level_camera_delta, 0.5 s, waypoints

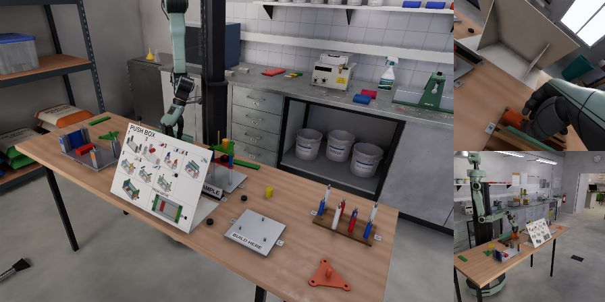R -231 630 1216, 6 99 8, -62 10 -78, 10, tips 20 41 149, 31 71 150, 8 71 150, -13 49 79. Base. Camera 734, 1 49 87, 100 -2 0

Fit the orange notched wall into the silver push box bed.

R496505495500501500501t500500500i500500500m500500499r500500499 B500500499
